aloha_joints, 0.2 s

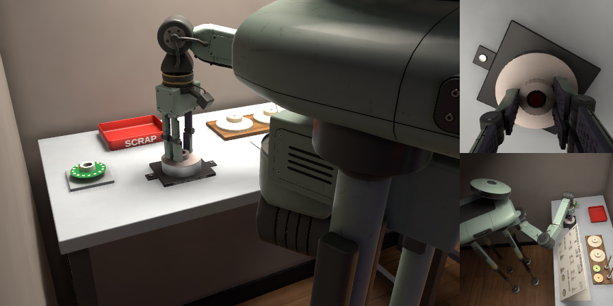R joints 78 103 -69 116 -69 102 -142, 614 -118 56, 1 0 -100, -9 100 0, 34. Torso joints 558. Base. Camera -19 444 446, 59 -68 -43, -75 -66 1
[1.354, 1.802, -1.201, 2.018, -1.201, 1.780, -2.484, 0.28, 0.558, 0.000, 0.000, 0.000]

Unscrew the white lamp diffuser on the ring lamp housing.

[1.349, 1.806, -1.202, 2.016, -1.194, 1.789, -2.673, 0.01, 0.557, 0.000, 0.000, 0.000]
